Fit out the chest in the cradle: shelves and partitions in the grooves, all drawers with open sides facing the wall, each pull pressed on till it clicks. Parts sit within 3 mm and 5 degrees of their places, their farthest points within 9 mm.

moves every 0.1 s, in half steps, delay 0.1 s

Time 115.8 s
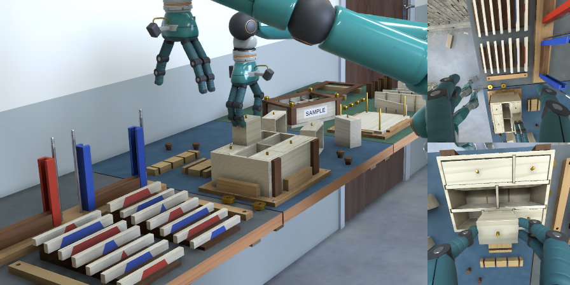C515 R516604691501600500443501418064t500458645i512539647m488539647e582550726 L481561613500600500429500570126t500575645i512426647m488426647e545530586

R500550500
R500538500
R500524500e502504504
R501516502
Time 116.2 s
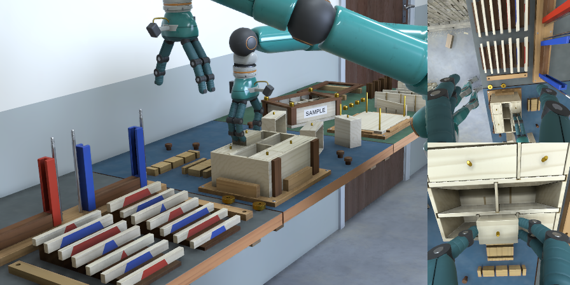C515 R516613691501600500443501418064t500458645i512539647m488539647e581556727 L481561613500600500429500570126t500575645i512426647m488426647e545530586

hold
hold
R498500501
hold
hold
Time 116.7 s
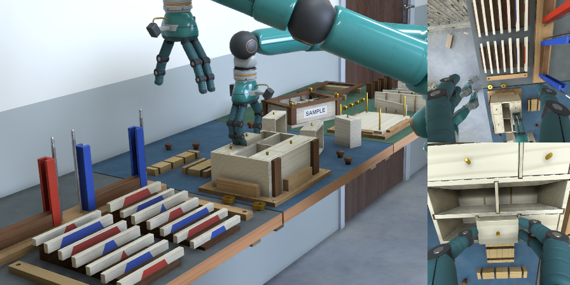C515 R516615691501600500443501418064t500458645i512539647m488539647e581556727 L481561613500600500429500570126t500575645i512426647m488426647e545530586

Rt500513499i500489499m500489499
R500502500t500505500i500496500m500496500
Rt500499500i500501500m500501500
R500500500t500498500i500502500m500502500
R500488500500502500500t500497500i500503500m500503500
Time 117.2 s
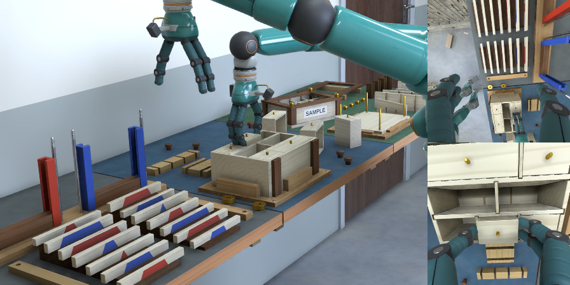C515 R516615691501600500443501418066t500456646i512540647m488540647e581556727 L481561613500600500429500570126t500575645i512426647m488426647e545530586

R504478503500504500500t500496500i500504500m500504500
R517478516500512500500t500489500i500512500m500512500
R535484531500524500500t500492500
R554488551501538502500
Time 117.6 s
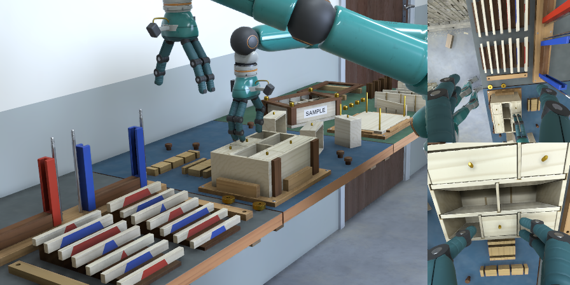C515 R518612693501600500439501421078t500450646i512545647m488545647e582554730 L481561613500600500429499570126t500575645i512426647m488426647e545530586

R569490565501550502500
R577494572500554500500e560484600
R579496571499556498500m500501500e564484591
R579498571499556498500e569484583
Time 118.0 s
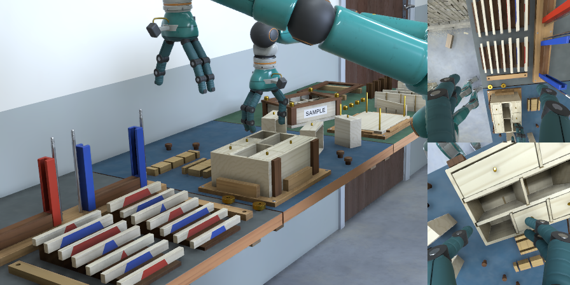C515 R531609706499600500416500445090t500446646i512553647m488553647e592551750 L481561613500600500429500570126t500575645i512426647m488426647e545530586

R577500572499556498500
R577498572499556498500
R579500571501558497500
R577500572501558497500
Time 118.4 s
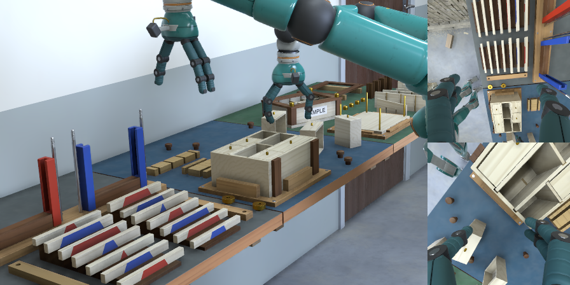C515 R548609721499600500401499484090t500446646i512553647m488553647e608549767 L481561613500600500429499570126t500575645i512426647m488426647e545530586

R577502572500556500500
R577502572500556500500
R579502571499556498500e597484537
R577504572499556498500e600486531
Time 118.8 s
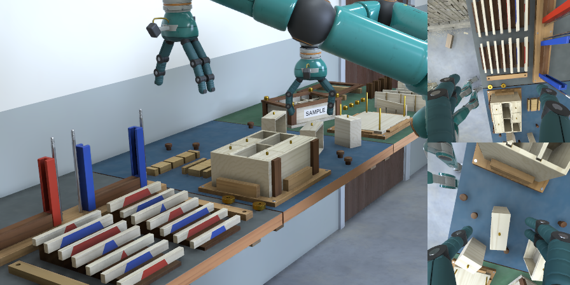C515 R565609737499600500403499526090t500446646i512553647m488553647e627547778 L481561613500600500429499570126t500575645i512426647m488426647e545530586

R576506571500556500500
R578510570501554497500
R573506570501552497500
R564510561500546500500
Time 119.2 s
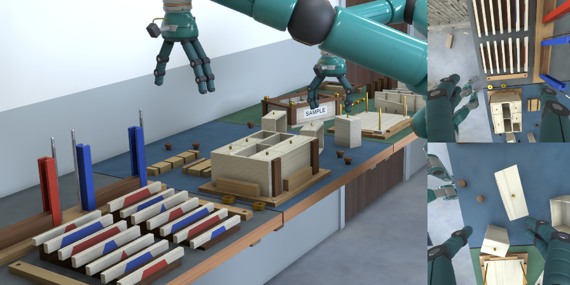C515 R581610752500600500422500563090t500446646i512553647m488553647e649545784 L481561613500600500429500570126t500575645i512426647m488426647e545530586

R552510547500538500500
R535512531500526500500
R518510517500514500500
R508506507
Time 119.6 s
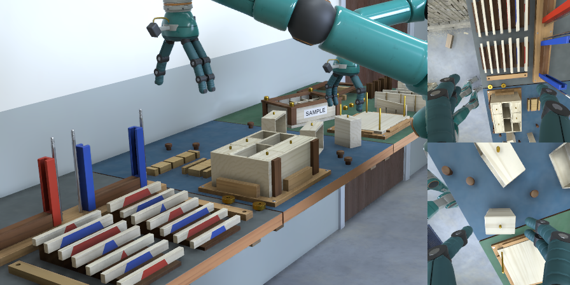C515 R593612762500600500443500582090t500446646i512553647m488553647e664545784 L481561613500600500429499570126t500575645i512426647m488426647e545530586

hold
R500500500
hold
hold
R496510502t500505500i500495500m500496500
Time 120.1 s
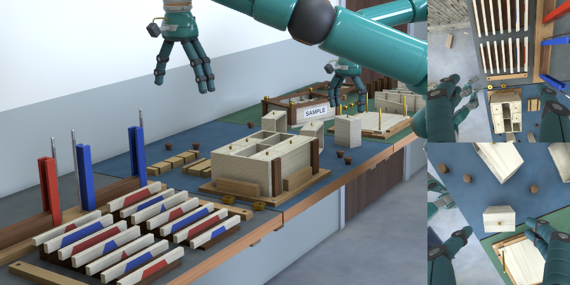C515 R594613763500600500444500583090t500446646i512553647m488553647e665545784 L481561613500600500429500570126t500575645i512426647m488426647e545530586

R496522502
R498534501m500496500
R498540501t500502500i500495500m500496500
R500532500t500502500i500495500m500496500
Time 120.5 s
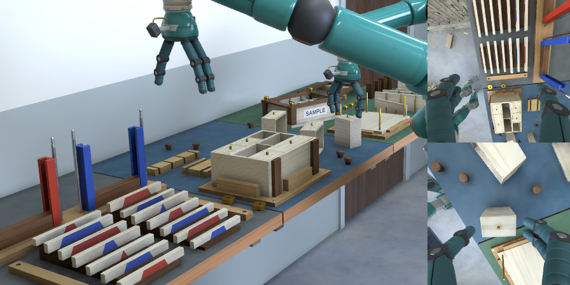C515 R593618764500600500444500583081t500450646i512548647m488549647e664545784 L481561613500600500429500570126t500575645i512426647m488426647e545530586

R500520500t500502500i500495500m500495500
R500508500t500503500i500495500m500495500
Rt500503500i500495500m500495500
R500500500t500503500i500495500m500495500
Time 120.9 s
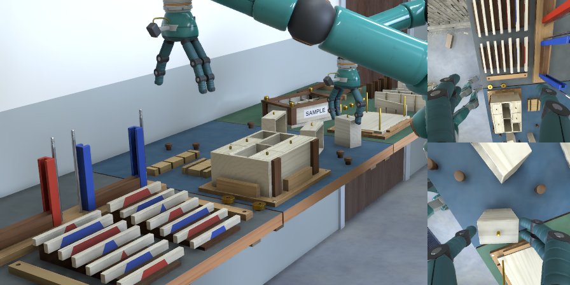C515 R593622764500600500444500583073t500453646i512542647m488544647e663547785 L481561613500600500429500570126t500575645i512426647m488426647e545530586

Rt500503500i500495500m500495500
Rt500504500i500495500m500495500
Rt500499500i500500499m500495500
Rt500501500i500499500m500499500
R500498500t500508499i500495499m500496499
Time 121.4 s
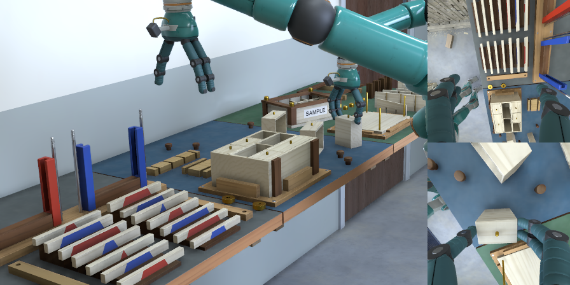C515 R593622764500600500444500583068t500454646i512539646m488538647e663547785 L481561613500600500429500570126t500575645i512426647m488426647e545530586

R500484500t500516499i500489499m500491499
R500466500t500519498i500487498m500487498
R495436496500494500500t500517498i500486498
R487414489502488499500t500518498i500485498m500485498
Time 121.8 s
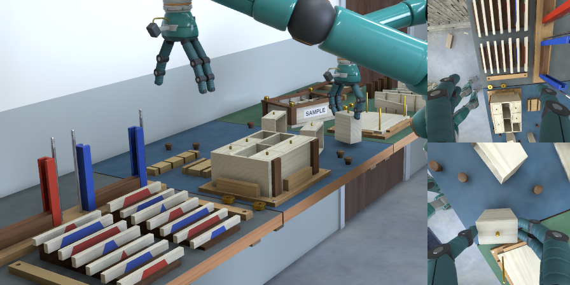C515 R593617764500600500444500583064t500457645i512538646m488538647e664546785 L481561613500600500429500570126t500575645i512426647m488426647e545530586

R470410473502474499500
R453418459499460498500e439484496
R438432447499448498500e419482493
R430446440500442500500
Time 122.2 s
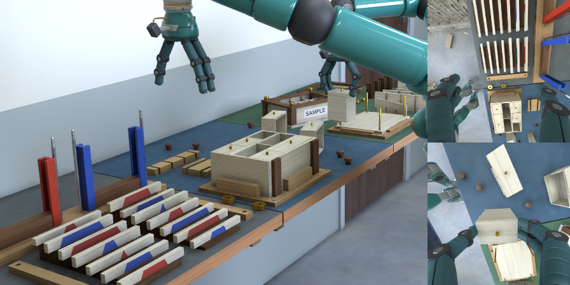C515 R586599757500600500427500568064t500457646i512538646m488538647e657543784 L481561613500600500429500570126t500575645i512426647m488426647e545530586

R424462434500436500500
R421472433500434500500
R418478430500432500500
R420484429500432500500
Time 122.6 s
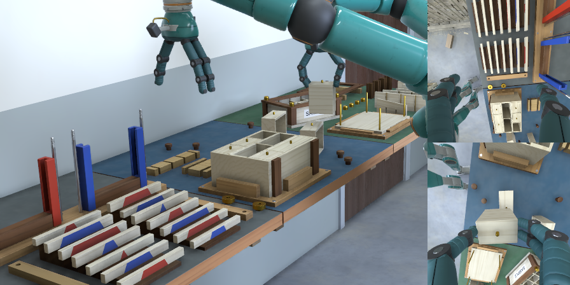C515 R569591743501600500404501527064t500457646i512538646m488538647e636541780 L481561613500600500429500570126t500575645i512426647m488426647e545530586

R420490429500430500500e408496454
R418494430501430502500
R417498429501430502500
R418504430500430500500
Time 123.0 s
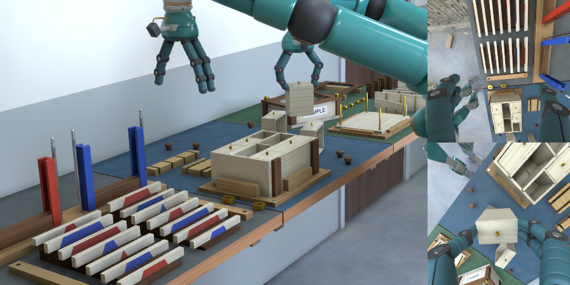C515 R552589728501600501403501476064t500457646i512538646m488538647e615541770 L481561613500600500429500570126t500575645i512426647m488426647e545530586

R420508431500432500500
R421512433501434502500
R431514439499442503500e441508432
R445516452498452501500e455504440
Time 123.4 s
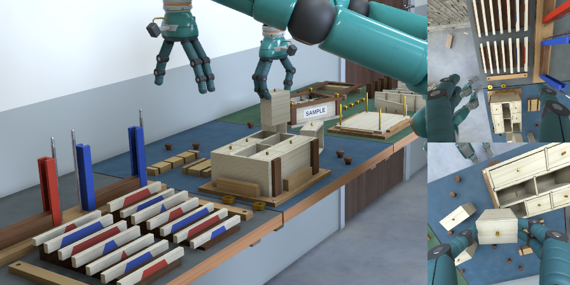C515 R535591713501600501426501432064t500457646i512538646m488538647e598544755 L481561613500600500429500570126t500575645i512426647m488426647e545530586

R463516470500468500500e472510460
R480514483501482502500e484508479
hold
R497500499
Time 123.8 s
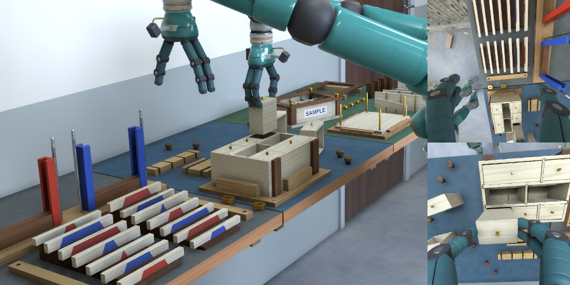C515 R528594707501600501442501419064t500457646i512538646m488538647e591546745 L481561613500600500429500570126t500575645i512426647m488426647e545530586

hold
R500500500
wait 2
R500502500
R501506497497500499500
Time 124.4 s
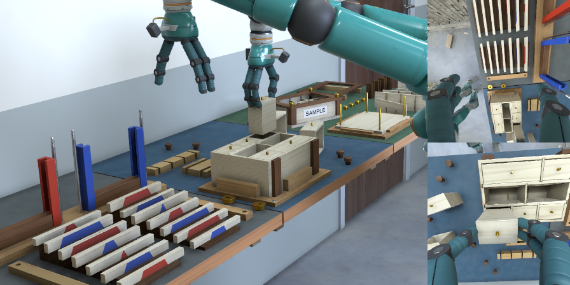C515 R528594707500600501442501419064t500457646i512538646m488538647e591545745 L481561613500600500429500570126t500575645i512426647m488426647e545530586

R500510496
R499510498
R499508498
R500508500
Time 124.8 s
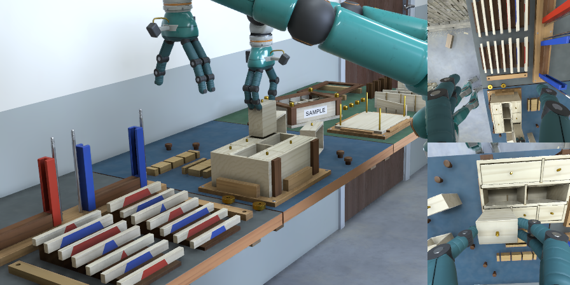C515 R528596706500600500442500419064t500457646i512538646m488538647e591547745 L481561613500600500429500570126t500575645i512426647m488426647e545530586

R500510500
R500512500
R500512500
hold
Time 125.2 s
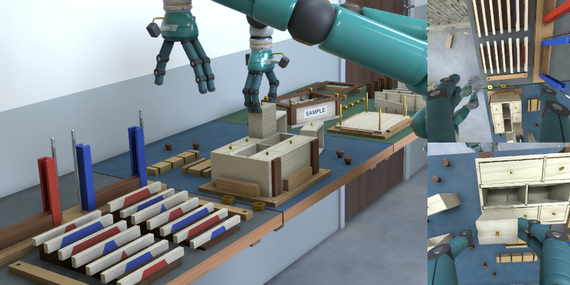C515 R528598706500600500442500419064t500457646i512538646m488538647e590548746 L481561613500600500429500570126t500575645i512426647m488426647e545530586

hold
hold
R500516500
R500534500
